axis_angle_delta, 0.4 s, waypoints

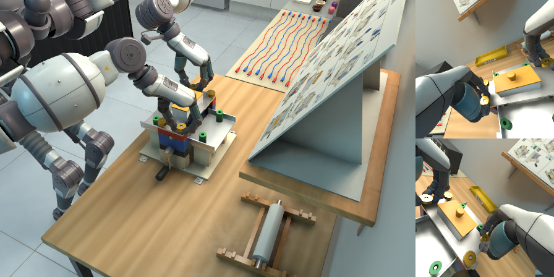R 726 -98 973, 1 -1 -100, 93 37 0, 14, tips 22 44 152, 34 78 154, 8 79 153. L 665 92 973, -1 -1 -100, -96 -30 1, 15, tips 20 -41 152, 35 -77 154, 8 -75 152. Base. Camera 1121 -715 1607, -32 65 -68, 89 45 1

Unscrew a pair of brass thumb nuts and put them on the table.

right position: 0.2 -0.2 0.2; rotation: 0.02 0.00 1.00 34.6; gripper: 1.5; thumb: 0.0 -0.1 0.0; index: 0.0 0.1 0.0; middle: 0.1 0.1 0.0
left position: 0.1 0.0 0.2; rotation: 0.03 0.00 1.00 39.9; gripper: 0.4; thumb: 0.0 0.0 0.0; index: 0.0 -0.1 0.0; middle: 0.0 -0.1 0.0
base: 0.0 0.0 0.0
